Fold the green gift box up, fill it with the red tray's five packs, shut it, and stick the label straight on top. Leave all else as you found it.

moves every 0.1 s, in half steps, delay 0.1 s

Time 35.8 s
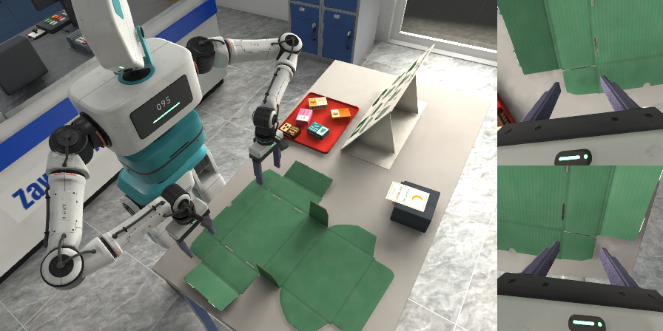C549 R430752389503600503434504425090e373677337 L488752455497600496434496425090e515670526

hold
R498516504 L500516502
R498532508 L498532504
R498534506 L498534504
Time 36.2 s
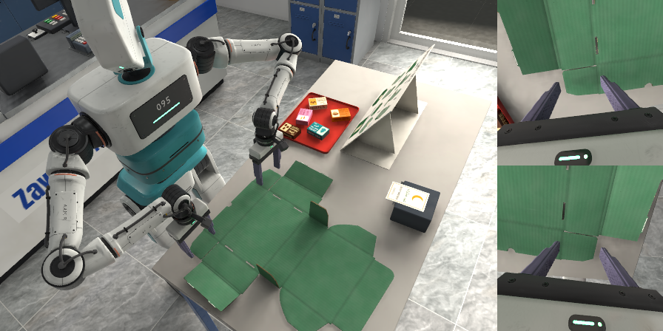C549 R430755390503600504434505425090e373677337 L488755455497600497434495425090e514670527

R500524504 L498524500
R508512510 L490512490
R516504516 L485504482
R516504516 L486504484
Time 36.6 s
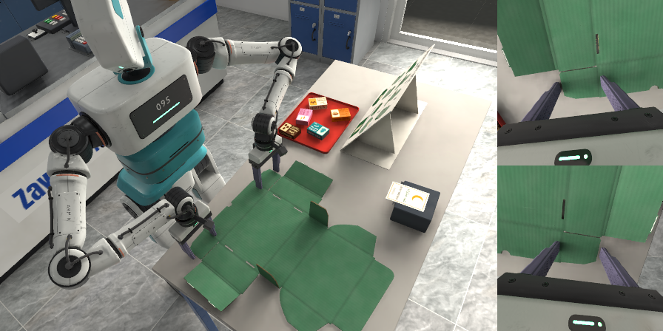C549 R431759391502600502434503425091e376681339 L486759454498600498434497425091e514674524

R512502510 L492500490
R510492510 L492492492
R512482510 L492482490
R512472512504500496500 L490472488
